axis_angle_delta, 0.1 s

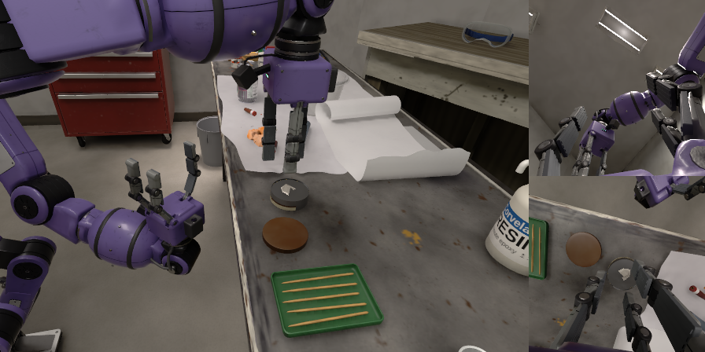R 791 -145 894, 1 -1 -100, -2 100 -1, 34. L 588 -91 862, 0 0 100, -71 -71 0, 94. Camera 657 -598 1169, 17 81 -56, 98 -17 5

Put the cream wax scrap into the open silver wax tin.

right position: -1.4 -0.9 1.4; rotation: 0.35 0.94 -0.06 0.5
left position: 0.0 0.0 0.0; rotation: -0.88 -0.46 0.12 0.1
